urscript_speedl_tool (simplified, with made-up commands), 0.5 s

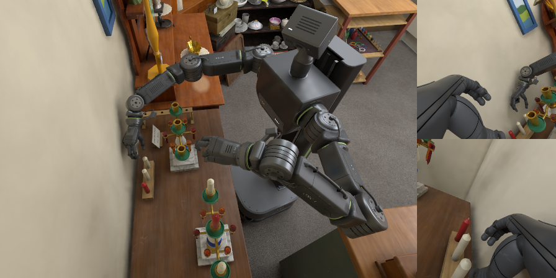R -287 813 511, 17 93 -32, -29 -26 -92, 45, tips 13 11 104, 20 68 105, 5 68 105, -8 33 55, -18 33 50. L 7 529 338, -34 87 35, 88 43 -20, 50, tips 13 -8 105, 20 -71 106, 6 -71 105, -8 -34 56, -18 -33 50. Base. Camera 951, 0 81 58, 100 0 0

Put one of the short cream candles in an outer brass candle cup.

right: speedl(in_tool([-0.002, -0.002, -0.002, 0.00, 0.00, 0.00]), a=5)
right: rq_move(114)
right: set_thumb([0.000, 0.000, 0.000])
right: set_index([0.000, 0.000, 0.000])
right: set_middle([0.000, 0.000, 0.000])
right: set_ring([0.000, 0.000, 0.000])
right: set_little([0.000, 0.000, 0.000])
left: speedl(in_tool([0.001, -0.001, 0.000, 0.00, 0.00, 0.00]), a=5)
left: rq_move(97)
left: set_thumb([0.000, 0.000, 0.000])
left: set_index([0.000, 0.000, 0.000])
left: set_middle([0.000, 0.000, 0.000])
left: set_ring([0.000, 0.000, 0.000])
left: set_little([0.000, 0.000, 0.000])
set_base([0.000, 0.000, 0.000])
